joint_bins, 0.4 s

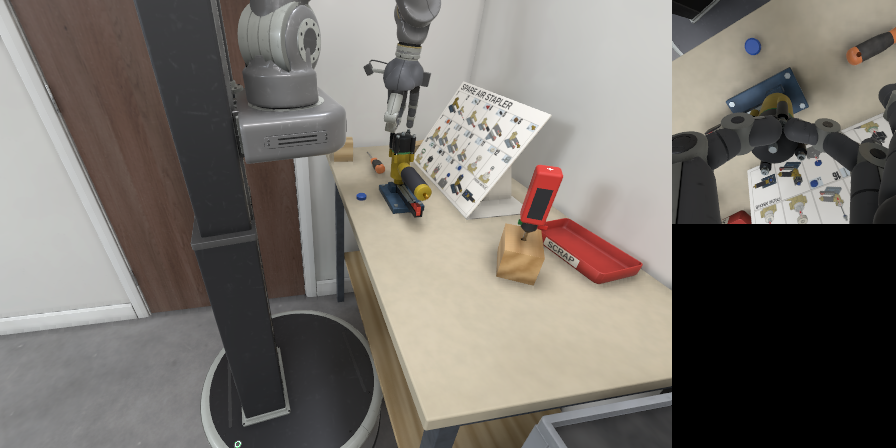R joints -44 14 -25 138 10 40 -60, 363 145 1016, -9 7 -99, 60 80 0, 1, tips 0 -14 158, 30 95 176, 0 10 160, -30 95 176. Torso joints 860. Base. Camera -32 -681 1295, 22 81 -54, 96 -28 -1

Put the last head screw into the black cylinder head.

128 127 128 128 127 129 128 10 128 122 130 128 128 128 128 137 131 128 128 128 128 128 128 128
